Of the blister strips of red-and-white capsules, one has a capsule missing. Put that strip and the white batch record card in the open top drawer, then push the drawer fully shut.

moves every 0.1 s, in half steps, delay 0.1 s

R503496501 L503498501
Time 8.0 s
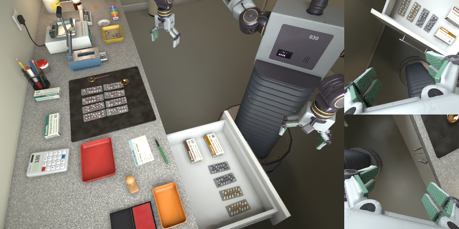C552 R492661498500600499412500548112e555604577 L613665353500600501412500548112e713622365

E490498
E464494
E432489
E405484
E397483
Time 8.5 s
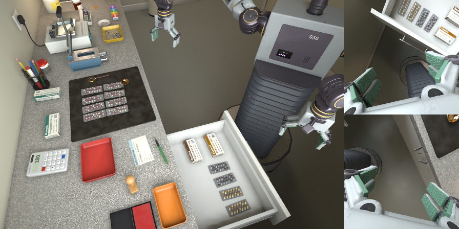C552 R492661498500600499412500548112e555604577 L613665353500600501412500548112e712622364

E411485
E443490
hold
hold
hold
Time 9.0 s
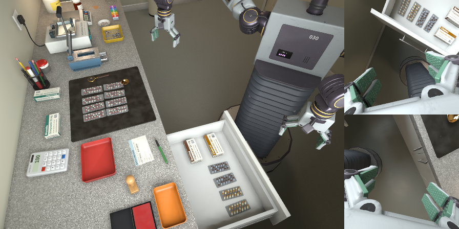C552 R492661498500600499412500548112e555604577 L613665353500600501412500548112e712622364

hold
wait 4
R498496499499500502500
R491496498497502503500
R485496496497502503500
R481496495497502503500e481516495
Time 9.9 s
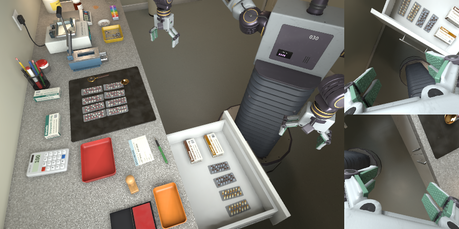C552 R490661497499600498413500549112e554604577 L613665353500600501412500548112e712622365

R477494494496504505500e480520497
R471494492493506505500e478520495
R463494491492506507500e477520494
R459494490494506508500e473524492
R456494488492506509500e472528490
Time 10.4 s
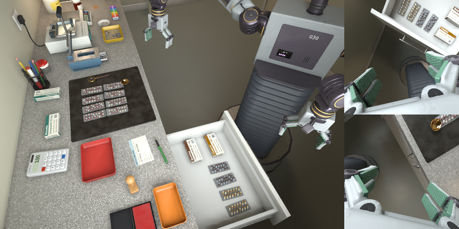C552 R480660494494600493415499553112e549610576 L613665353500600501412500548112e713622364

R453494485491508508500e470530489
R447494486491508508500e467528484
R443494485490510510500e465532482
R441496484490510510500e465536482
R440496482490512510500e463536478
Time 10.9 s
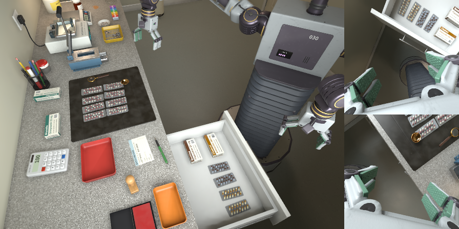C552 R465660490486598485420498560112e541618573 L613665353500600501412500548112e713622365

R437498480490512510500e462538474
R435498479490512510500e461534469
R433500477490512510500e462536467
R435502476490514510500e462538464
R434502473490514510500e461536459
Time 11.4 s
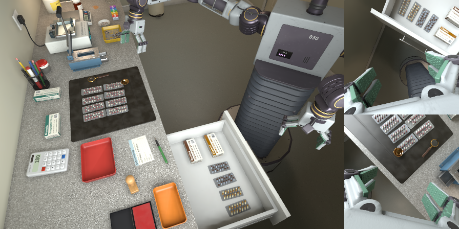C552 R447660484477595478428499569112e532627565 L613665353500600501412500548112e713622364

R436504474491514508500e464538458
R437506473491516508500e464536453
R438506468491516508500e465532451
R440512470494514508500e467536448
R442508467492514509500
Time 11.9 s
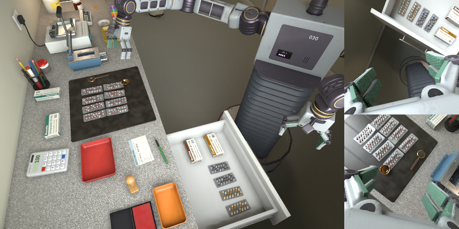C552 R431663476470592474437501577112e525635556 L613665353500600501412500548112e713622365

R446512465492516507500
R450512463493516505500
R453514460495514506500
R457514461495512506500
R463512460496512505500
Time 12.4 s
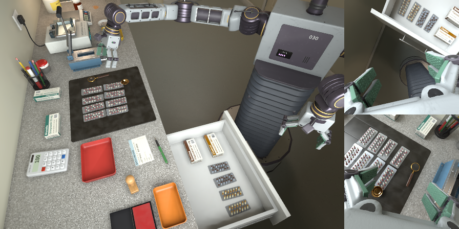C552 R415668465462589473448504586112e517643538 L613665353500600501412500548112e713622365

R466512460496514505500e483516435
R470512458498512506500e483508435
R474512459499512504500
R478510457499510504500
R483510458499510504500
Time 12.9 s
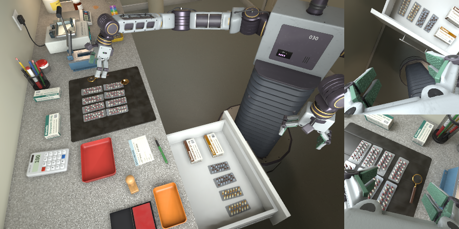C552 R407673453458587476458505591112e514646522 L613665353500600501412500548112e713622365

R486508460500510503500
R490508461500508503500
R492506463502508504500
R495504465502508504500
R498502468502506504500
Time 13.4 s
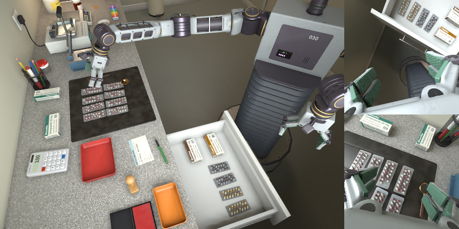C552 R403676442454587480465503594112e513646508 L613665353500600501412500548112e713622365

R498502470502504504500
R500502472500504503500
R503500474502504501500
R505500478502504501500
R505498481500504503500
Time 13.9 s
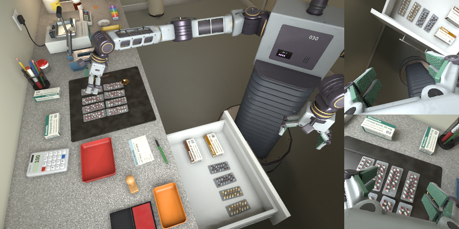C552 R402677435452586483469501595112e514645499 L613665353500600501412500548112e713622365

R504498485
R504496488502502501500
R506496492502502501500
R507496495
R506496499
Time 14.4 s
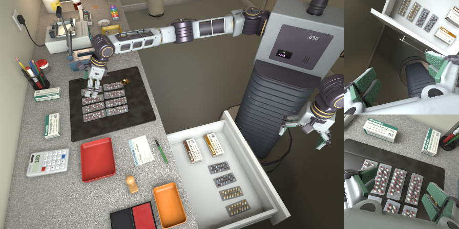C552 R402678431451586485471500596112e515645495 L613665353500600501412500548112e713622365

hold
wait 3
R506494502
R510492503
hold
hold
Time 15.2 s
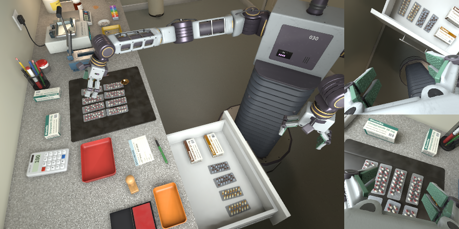C552 R403677431451586485470500596112e514645496 L613665353500600501412500548112e713622365

hold
hold
R503506500500500503460
R498516499500502503460
R496520499500502503460
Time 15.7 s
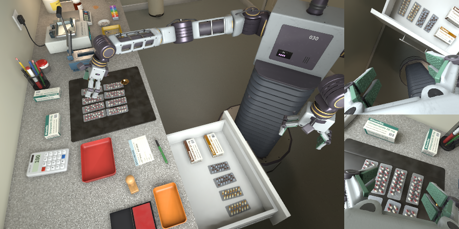C552 R403679431450585485471500596107e514645496 L613665353500600501412500548112e713622365

R495518496499500504460
R496520499499500504465
R498520499
R500520500499500502500
R503520500
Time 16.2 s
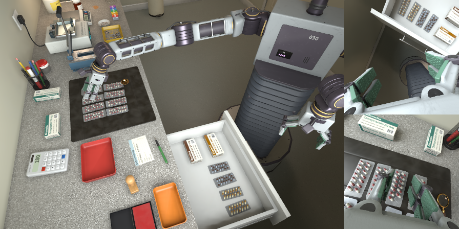C552 R400686430448584485471500596046e515648494 L613665353500600501412500548112e713622365

R504518501
R504514501
R506508502
hold
hold
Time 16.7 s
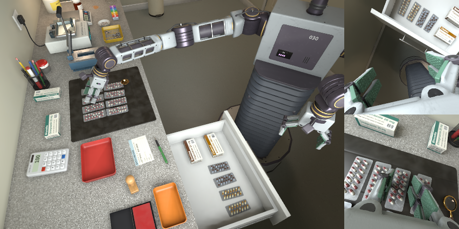C552 R400690430448584484471500596046e515650494 L613665353500600501412500548112e713622365

hold
R505496504500500500487
hold
hold
hold
R504498501
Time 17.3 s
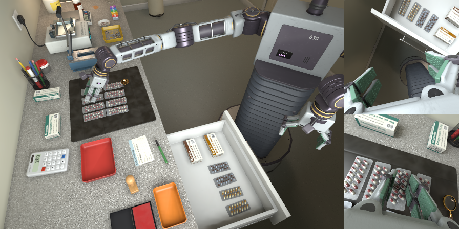C552 R400690430448584484471500596034e515650494 L613665353500600501412500548112e713622365

hold
hold
R504498501502500501497
hold
hold
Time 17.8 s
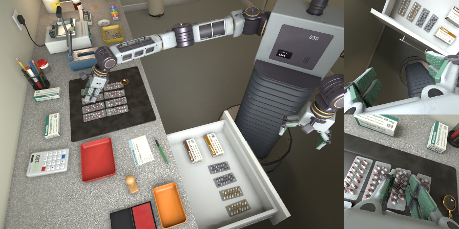C552 R400690430448584485471499596033e515649494 L613665353500600501412500548112e713622365

hold
R506492502
R506484502
R507472501
R514462498
R522458498 L504496501
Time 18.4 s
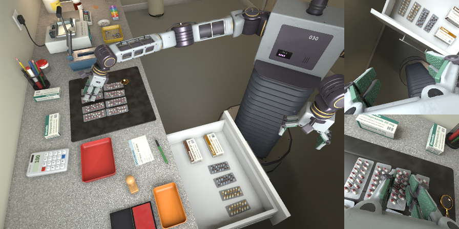C552 R401685430448584485471499596033e515648495 L613665353500600501412500548112e713622365

R527454496
R525456497
R521464496
R514476498
R510488500
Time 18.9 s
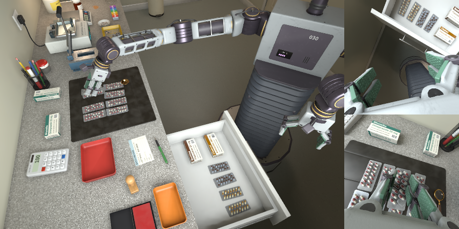C552 R405677429448584485471499596033e514648499 L613665353500600501412500548112e713622365

hold
R504496501
hold
R511496496
R523496488
R541496474
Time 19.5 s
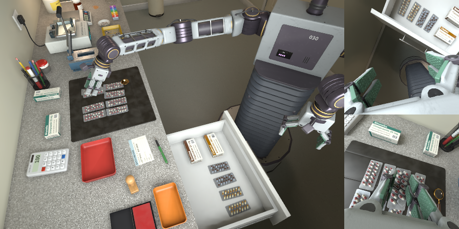C552 R407676428448584485471499596033e514648500 L613665353500600501412500548112e713622365

R560496461
R574496449
R586498441
R591498437498500499500
R595498435e502506488
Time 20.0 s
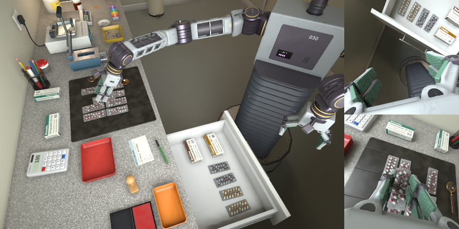C552 R422676417447584485471499596033e514651504 L613665353500600501412500548112e713622365

R594498434
R594498434
R594498434
R593498436
R594498434500500500500
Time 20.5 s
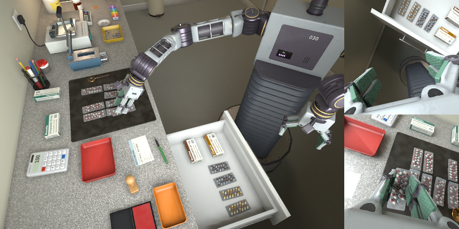C552 R449677398448584485472500596033e515654498 L613665353500600501412500548112e713622365

R593498436
R593496436e513504446
R593496436e515502443
R593496436e519504438
R593498436e523506433
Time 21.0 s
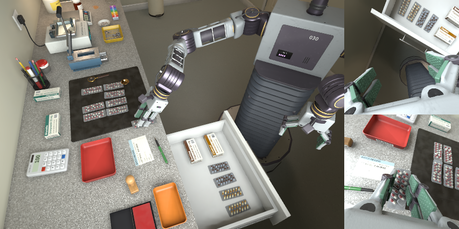C552 R474677381447584485472500596033e518656485 L613665353500600501412500548112e713622365

R593498436e525504433
R591498437e529504431
R593498436e534502429
R593498436e538498428
R588500438
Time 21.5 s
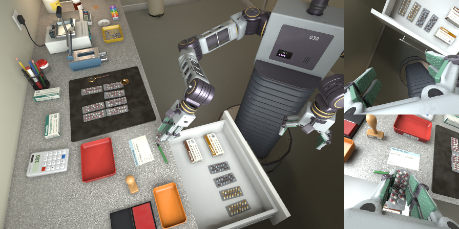C552 R496678365448584485472500596033e524657472 L613665353500600501412500548112e713622365

R587502439
R577516449
R566530456
R549548468
R534564476
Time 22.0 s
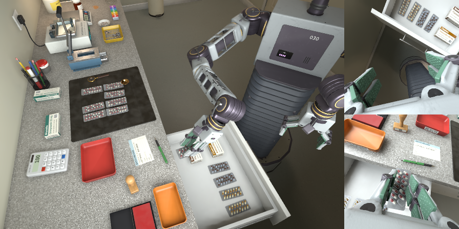C552 R518682350448584485472499596033e535658456 L613665353500600501412500548112e713622365

R521582486e518530491
R508596496e511534499
R502602501e512540504
R499602502e515542504
R499592502e516536503
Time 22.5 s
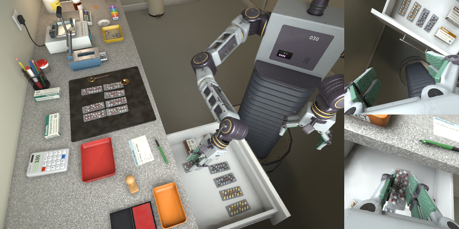C552 R522705346448584485472499596033e539667455 L613665353500600501412500548112e713622365

R499576504e514530498
R500554503e512520497
R502538501
R500526503
R502520504
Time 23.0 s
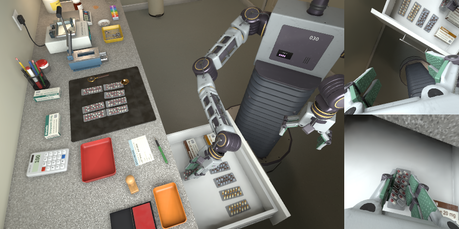C552 R522725346448584485472499596033e542674456 L613665353500600501412500548112e713622365

R503516503
R502506501
hold
hold
R502502501500500500514
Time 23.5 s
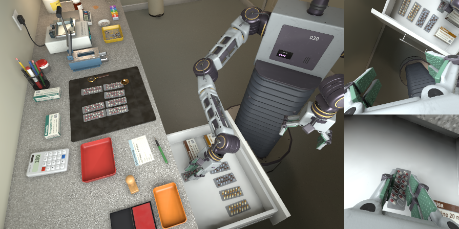C552 R522728346448584485472500596033e542675456 L613665353500600501412500548112e713622365

hold
hold
R500500503
R500496503
R500484503
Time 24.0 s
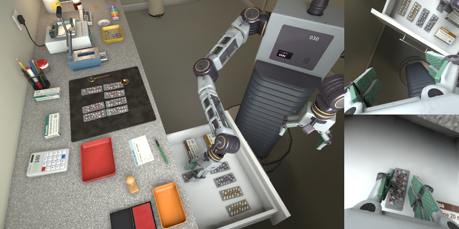C552 R522728346448584485472500596047e542675456 L613665353500600501412500548112e713622365

R500468503500500500483
R500452503503494500500
R500444503506486499500
R499442504508478499500
R498444506512472497500
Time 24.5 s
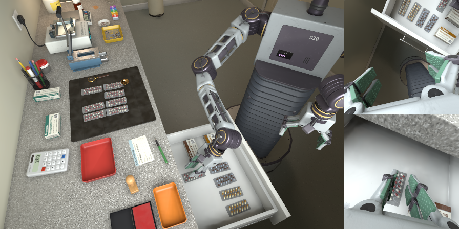C552 R522717346449585483463496593030e539671457 L613665353500600501412500548112e713622365

R498446509515468497500e483470505
R497446507515466497500e483466505
R498448506514466498500
R498446506512466497500
R499448507514468496500
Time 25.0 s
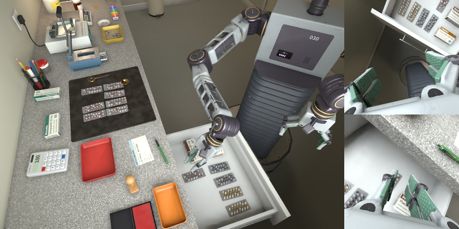C552 R521703348457588480436486575030e534664460 L613665353500600501412500548112e713622365

R499446507515468497500
R499448507514468498500
R499446507514466498500
R498448509515466497500
R495450509514468496500
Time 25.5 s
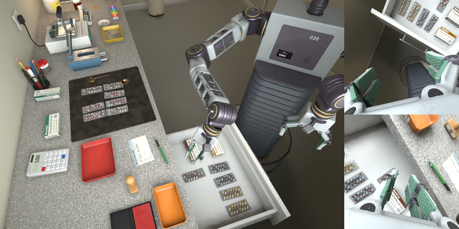C552 R520690349465592480416479549030e531657460 L613665353500600501412500548112e713622365

R490456510512468497500
R483460512514468498500
R473468514515466497500
R466476517515466497500
R455486521514468498500
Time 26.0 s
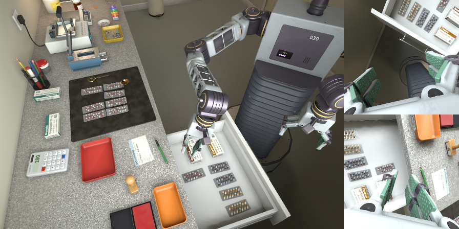C552 R516681352473595482405477521030e530652461 L613665353500600501412500548112e713622365

R448492523514468498500
R444496525512466497500e496480499
R443498526512466497500
R442496525514466498500
R444496525514468498500
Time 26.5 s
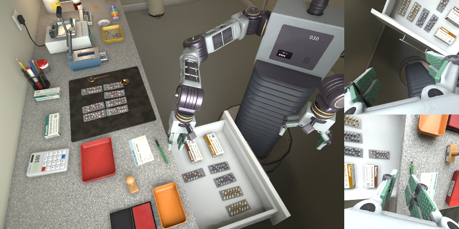C552 R501681357480597487403478488030e528648463 L613665353500600501412500548112e713622365

R450496521512470497500
R457496519511474499500
R469496516507480501500
R480498512504486501500
R491496508
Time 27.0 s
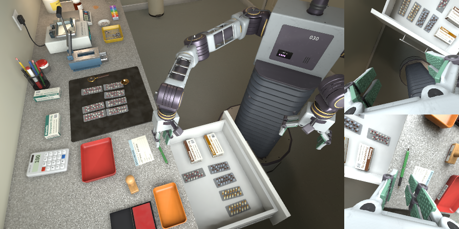C552 R488681362484598492409482463030e529644461 L613665353500600501412500548112e713622365

hold
hold
hold
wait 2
R502498501
hold
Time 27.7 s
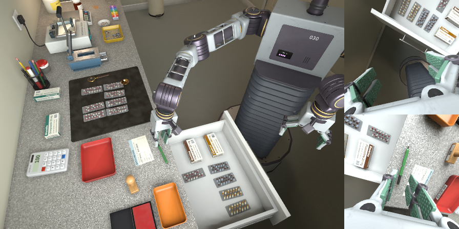C552 R487681362484598493409482462030e529644461 L613665353500600501412500548112e713622365

R502496501
hold
hold
hold
R502512501502498501497
R500528500503496500500
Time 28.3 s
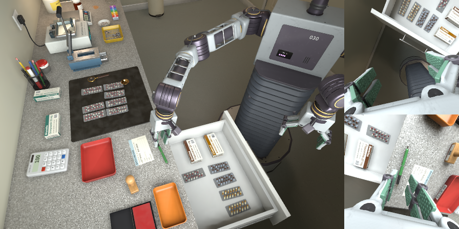C552 R487682362484598493409482462030e530644460 L613665353500600501412500548112e713622365

R500538500
R500538500500498500500
R502532501
R503524503
R505512504
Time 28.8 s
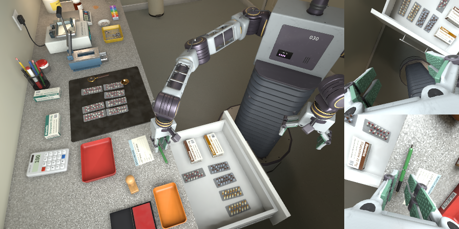C552 R487691361484599494410483460027e530648460 L613665353500600501412500548112e713622365

hold
hold
R502500501500500500473
hold
hold
R502498504
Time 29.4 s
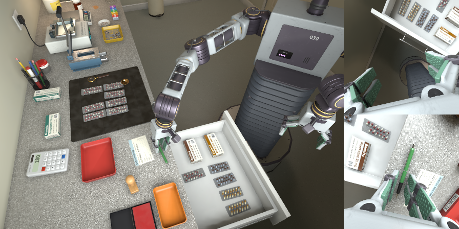C552 R487692361484599493410483460011e530649460 L613665353500600501412500548112e713622365

hold
hold
hold
hold
R503484500
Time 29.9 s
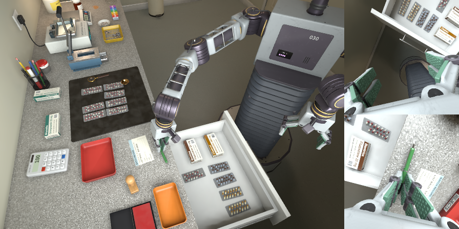C552 R487692362484599493410483460009e530649461 L613665353500600501412500548112e713622365

R500472500499500502500
R486468499497500507500
R467474499494500513500
R445484495491500521500
R429494489487500528500
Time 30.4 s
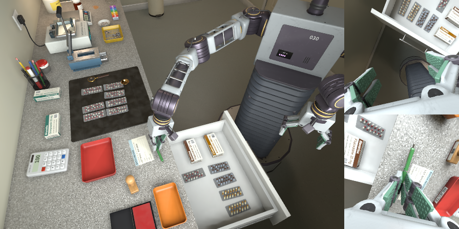C552 R479687360476596489412473461009e530646460 L613665353500600501412500548112e713622365

R425498488488500531500
R431498491487500528500e502496494
R445498492488498524500
R460502496492498519500
R477510500496500512500
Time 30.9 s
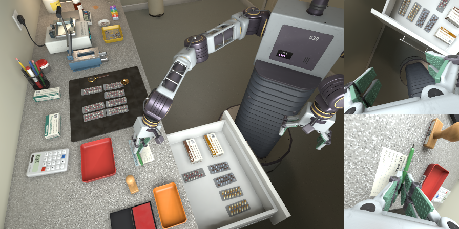C552 R462688357455587480421451464009e529646461 L613665353500600501412500548112e713622365

R492516501
R500518503
R506518502
R513510506
R527504508
